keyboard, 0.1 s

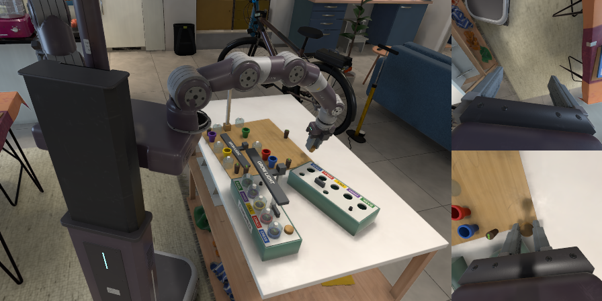R 407 706 1051, -6 97 24, 96 -1 29, 27. L -655 508 1198, 0 100 0, -98 0 22, 94. Base. Camera 803, 4 58 81, 100 -6 0

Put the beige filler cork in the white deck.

R> a15 r10 s11 q7 x26
